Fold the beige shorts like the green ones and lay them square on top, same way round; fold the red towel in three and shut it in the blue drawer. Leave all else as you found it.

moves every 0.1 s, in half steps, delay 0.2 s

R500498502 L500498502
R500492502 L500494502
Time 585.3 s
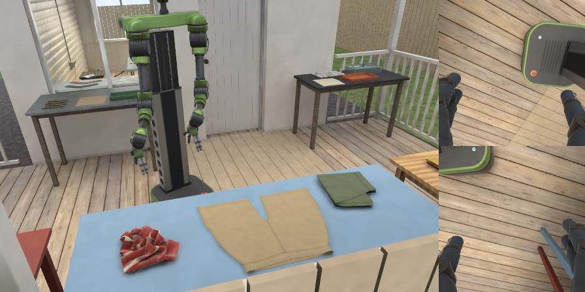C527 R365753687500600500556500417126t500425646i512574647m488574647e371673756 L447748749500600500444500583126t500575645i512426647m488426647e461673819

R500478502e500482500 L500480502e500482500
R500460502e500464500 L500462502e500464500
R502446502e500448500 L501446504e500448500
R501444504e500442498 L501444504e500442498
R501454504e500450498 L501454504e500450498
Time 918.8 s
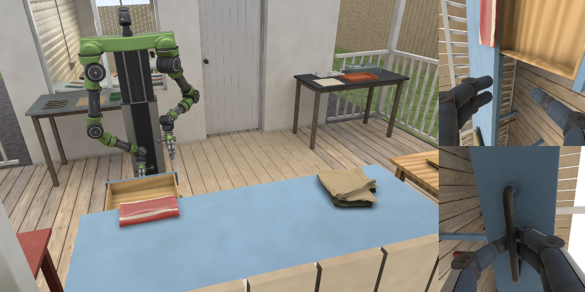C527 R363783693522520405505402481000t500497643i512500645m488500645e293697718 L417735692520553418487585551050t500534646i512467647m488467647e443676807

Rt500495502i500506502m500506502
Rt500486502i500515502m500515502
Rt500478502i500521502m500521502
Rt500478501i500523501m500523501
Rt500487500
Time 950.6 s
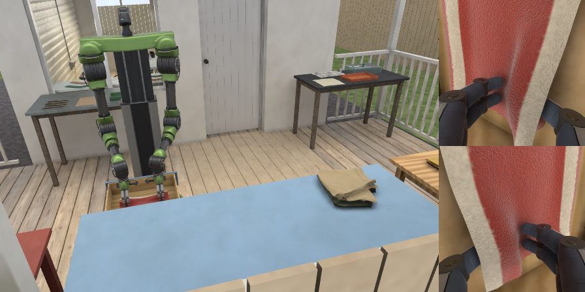C527 R350786638510589456520455413025t500479645i512521647m488521647e313699720 L400786650510589456480545587024t500521645i512480647m488479646e415698738

R498502510521500505500t500489501i500504500m500504500 L498502508521500505500t500511500i500495500m500496500
R497502512519500505500t500489501i500504500m500504500 L500502510519500505500t500511501m500496500
R497502512519500505500t500487501i500505500m500505500 L500502510519500505500t500513501i500495500m500495500
R498504510519500505500t500488501 L498502510518500504500t500512501i500495500m500495500
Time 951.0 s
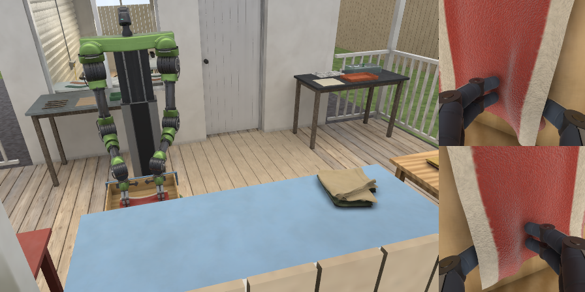C527 R350787639507595469522468408033t500475645i512525647m488525647e316698714 L400787651507595469479532592033t500525644i512475647m488475646e414697731

R498504510519500505500t500487501i500504500m500505500 L498502510518500504500t500513501i500495500m500495500
R498504510518500504500t500487500i500504500m500505500 L498502508518500504500t500513501i500495500m500495500
R495504511514500503500t500487500i500505500m500505500 L500502510514500503500t500511500i500496500m500496500
R498504510510500502500t500488500i500505500m500505500 L500502510510500502500t500511500i500495500m500494500
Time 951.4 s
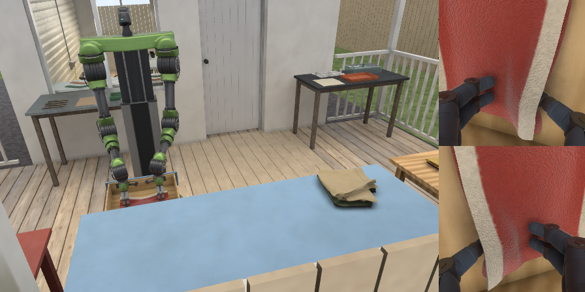C527 R349787640505598479522478405047t500466645i512530647m488530647e318697709 L399787652505598478478522595049t500535645i512469647m488469646e414696726

R497502512t500491500i500505500m500504500 L498502510506500501500i500496500
R497502512504500501500t500491500i500507500m500507500 L498502510504500499500t500507500i500494500m500494500
R497502512504500501500t500494500i500506500m500506500 L498502510504500499500t500504500i500495500
R498502510t500495500i500508500m500508500 L498502510t500505500i500492500m500493500
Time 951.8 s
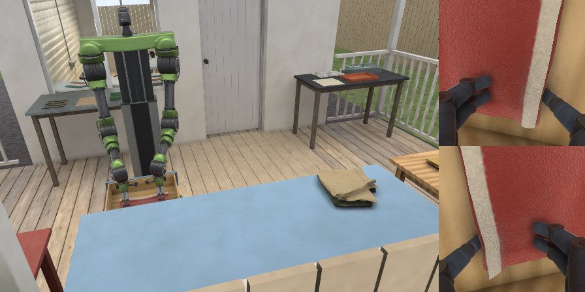C527 R349787641503599485522485404064t500455645i512536647m488536647e319696706 L399787653503599485478515596065t500546645i512464647m488464646e413695723

R498502510504500501500i500507500m500507500 L498500510504500501500t500503500i500493500m500494500
R498502510t500497500i500508499m500508499 L498500510t500504500i500492499m500492500
R498500510t500498500i500507499m500506499 L498500510t500502500i500493499
R498500510502500500500t500497500i500508499m500507499 L498500508502500500500t500500501i500492499m500492500
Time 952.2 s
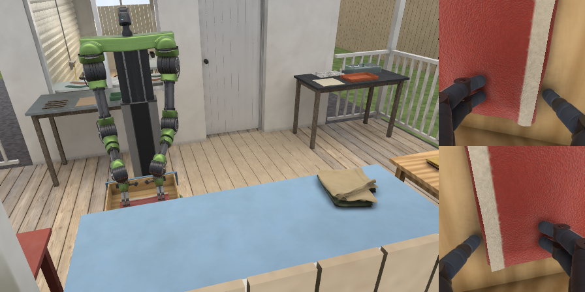C527 R349787643503599487522487403077t500449645i512544647m488544647e319696706 L399787655503599487478513597076t500550645i512457647m488457646e413695723

R498500510 L498500510502500500500t500498500i500494500
R498500510502500500500t500496500i500506500m500507500 L498500510504500501500t500501500i500493500m500493500
R498500510502500500500t500500501 L500500510t500501500i500499501m500495500
R498500510504500501500t500498500i500506500m500506500 L498498508t500504500i500499501m500493500
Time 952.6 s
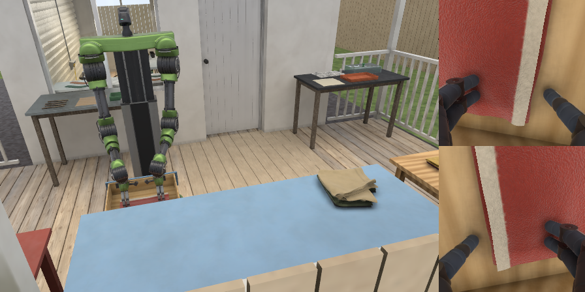C527 R348787644503599489523488403086t500447645i512551646m488550646e319697706 L399787656503599488478512597084t500551646i512450646m488450646e413695723

R498500508i500504500 L498498508502500500500
R498500508i500500501m500502500 L498500508t500502500
R499498506t500501500i500498500 L498500508502500500500i500501500m500499500
Ri500497500m500499500 Li500502500m500501500
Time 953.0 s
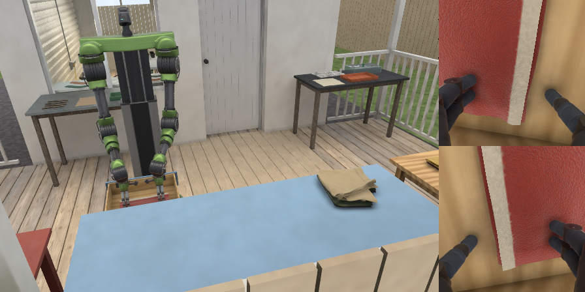C527 R348787645502599490523490403095t500445645i512557646m488557646e318697707 L398787657502599490478510597092t500554645i512445647m488443647e413695724

Ri500496500m500498500 Lm500502500
Ri500497501m500497501 Li500502500m500503500
Ri500497501m500497501 Li500502500m500503500
Ri500497501m500497501 Li500502500m500504500
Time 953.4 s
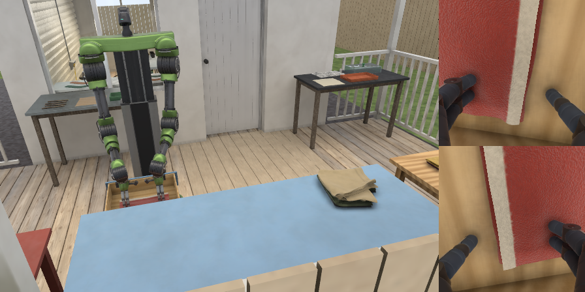C527 R348787646502600491523490403093t500445645i512555646m488557646e318697707 L398787658502600491478510597093t500554645i512446647m488443647e413695724

Rm500497500 Li500502500
Rm500497500 Li500502500m500503500
Li500502500m500503500
hold
R500498502m500498501 L500498502
R500490502498500501500 L500490502498500500500m500502500
R500480502494500501500 L501478502494500499500
R500466502488500497500i500499500m500498500 L501464502488500497500
R500452502482500496500t500503500i500497499m500497499 L501450502482500496500t500499500
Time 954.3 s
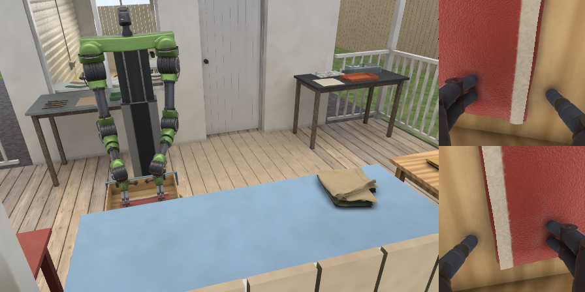C527 R348787646502600490523490403090t500445645i512553647m488553647e318697707 L398787658502600491478510597090t500554645i512447646m488447646e413695724

R501436504477500495500t500507501i500497500m500498500 L503436505475500494500i500499500m500500501
R501424506469500493500t500504500m500498500 L503426505467500492500i500501500m500502500
R500418508463500491500t500505500i500496500m500496500 L506418510461500491500t500499500m500501500
R501416513459500490500t500511500i500490500m500490500 L507416512459500490500t500499500
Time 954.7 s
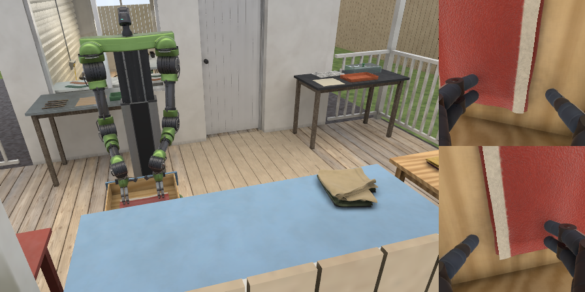C527 R348782646503599484522484404086t500447645i512550647m488550647e315698714 L398782658503599485478516596089t500554645i512448646m488448646e414697732

R503418515457500490500t500505500i500496500m500496500 L510418517457498490500t500495500i500504500m500503500
R504420519457500490500t500505500i500495500m500495500 L512420519457500490500t500499500i500501500m500500501
R504426526461500491500t500503500 L517424524461500491500m500499500
R506430534465500492500t500509499i500493499m500493499 L522428530465500492500t500501500m500499500
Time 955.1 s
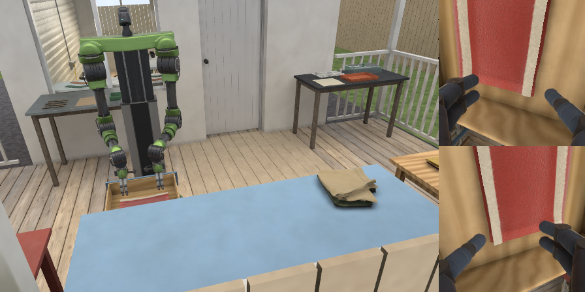C527 R348768647508593464521463410069t500457646i512543647m488543647e309699728 L400768659508593463479538590085t500552645i512450646m488450646e417699747

R509434549467500492500t500504500i500495500m500495500 L526432539467500492500
R510438562469500493500t500504500i500495500m500495500 L530436546469500493500
R513444575469500493500t500501500i500499500m500499500 L535442553469500493500
R514454581469500493500t500507499i500496500m500496500 L536448558471500493500
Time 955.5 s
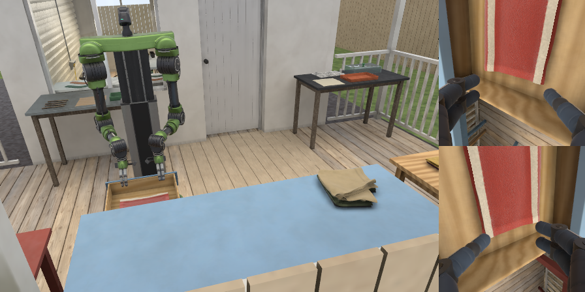C527 R349757651512584446519445419057t500463645i512538646m488538646e301697740 L403757662512583446481555581085t500552645i512450646m488450647e420698761

R515470584473500494500t500503500i500496500m500496500 L534458557473500494500
R513482583477498493500t500505499i500495499m500495499 L532464555477500495500
R513494585483498494500t500512497i500489498m500489498 L528472554482500496500
R510502589487498495500t500501500i500499500m500499500 L526476553486500497500
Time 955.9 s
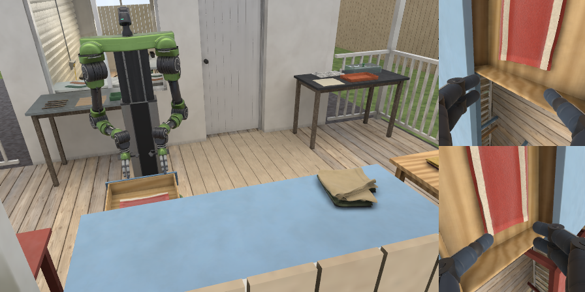C527 R351750660514575435517434427051t500467645i512535647m488536647e288693749 L407749669515575435483566573085t500552645i512450646m488450647e425695777

R511510593490500498500t500504500i500497500m500497500 L525480553488500497500
R511514593492500498500t500497502i500501501m500501501 L525482553490500498500
R512518591492500498500t500497501 L525484553492500498500
R512522587492500498500t500498501 L525486553492500498500
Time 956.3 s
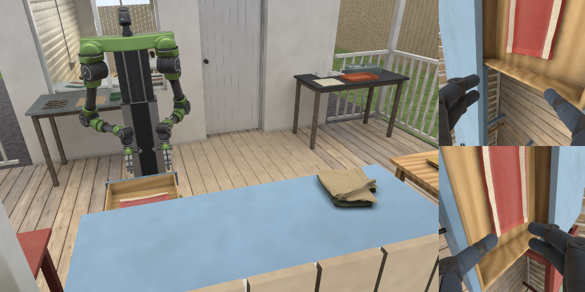C527 R353749675516567428516426435039t500473644i512529646m488529646e273689747 L412744678516567428485574566085t500552645i512450646m488450647e428690790

R512524579492500498500i500499500m500499500 L524488549492500498500
R513528569493500496500i500500501m500500501 L524492547492500498500
R515534557491500496500t500504499i500497500m500497500 L527494543492500498500
R515544549490500498500t500501500i500500501m500499500 L527496541
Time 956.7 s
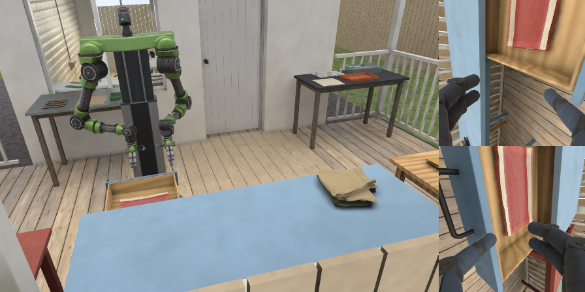C527 R355752688517564425515423438041t500471645i512529646m488529646e265687733 L416742686517564425485577562085t500552645i512450646m488450647e430684800

R517558541490500498500i500499500m500499500 L528496537494498499500
R518570537490500498500t500498501 L527496535
R517582531488498497500t500499500 L529498534494500499500
R515590524488498497500i500499500m500499500 L529498534
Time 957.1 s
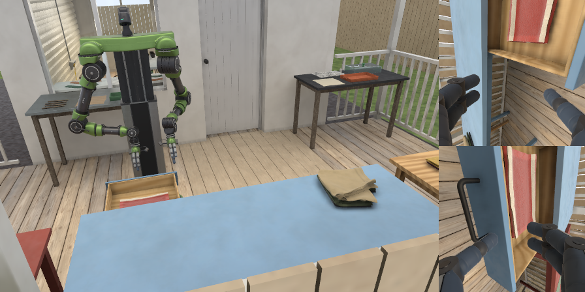C527 R358758696517559421514420442038t500473645i512528647m488528647e268689721 L420741692517561423486579560085t500552645i512450646m488450647e428679808

R511594515484498496500 L530498532496500499500
R509592506481500495500 L528498529
R507580497477500495500 L527500525
R507564487471500493500 L524500520
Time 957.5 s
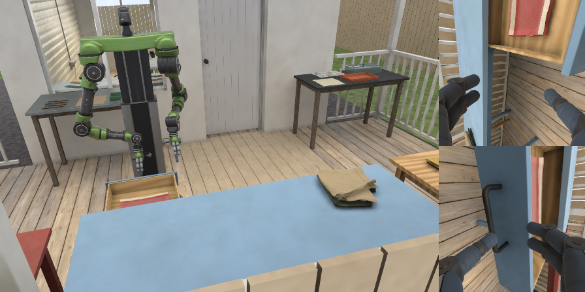C527 R360769700518555418513416447039t500472645i512528647m488528647e276692716 L424741696518560422486580558085t500552645i512450646m488450647e420674814

R507544479469500491500 L517500514
R508526473471500491500 L510500511
R509514471475500494500 L506500508
R508506475481498495500
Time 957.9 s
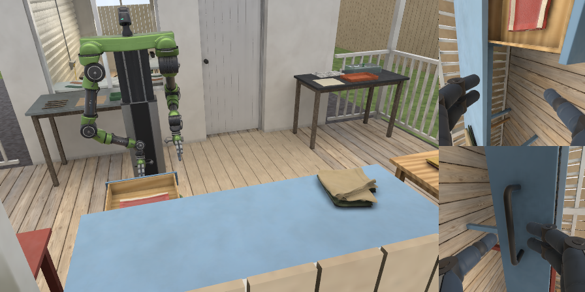C527 R361782699520540411510409461038t500472645i512527647m488527647e285695716 L428741700518559421486581557085t500552645i512450646m488450647e406671816

R506502483
hold
hold
hold
